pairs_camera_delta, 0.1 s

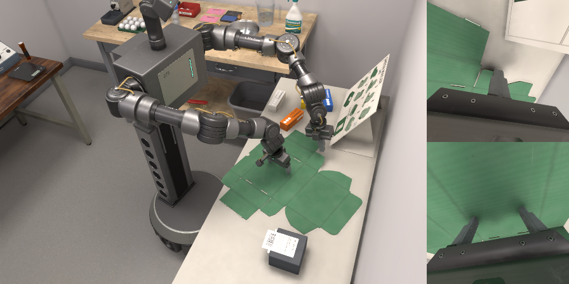R 293 107 1630, 28 53 80, -71 -46 54, 90. L 482 28 1629, 28 78 56, 77 16 -61, 0. Base. Camera 1292, -11 -69 -72

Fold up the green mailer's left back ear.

R: position x=+2 y=+6 z=+8 rotation rx=-0.2 ry=+0.1 rz=+0.3 | L: position x=+12 y=+19 z=+27 rotation rx=-4.7 ry=-1.0 rz=+5.8 | base forward=+0 left=+0 turn_left=+0.0
